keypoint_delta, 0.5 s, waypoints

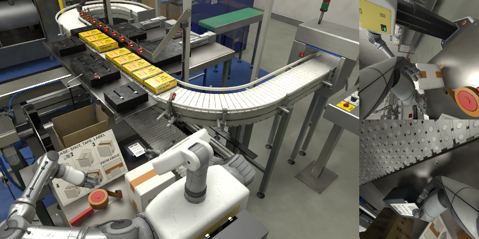R -201 1286 1267, -93 -1 37, -1 100 0, 10, tips 15 32 134, 16 69 135, 7 47 80, -11 43 71. L -435 1073 858, 26 79 56, -91 0 42, 46, tips 14 -20 134, 25 -81 135, 7 -82 136, -12 -82 131. Base. Camera 1362, 1 62 78, 100 -1 0

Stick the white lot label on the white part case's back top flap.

R485500505500496501500505501t500501500i499501500m500500500r501500500 L500500500496500501504500498t500500500 B500500500
